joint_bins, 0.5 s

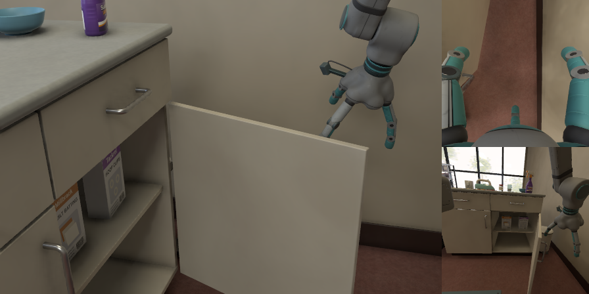R joints 61 37 35 72 25 13 38, 311 -591 648, 28 -30 -91, -55 -83 11, 184, tips 0 -106 179, 91 53 179, -91 53 179. Camera 283 580 1117, 26 -87 -41, -96 -28 -2

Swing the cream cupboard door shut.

128 129 128 127 129 129 128 255 128 128 128 128 128 128 128 128 128
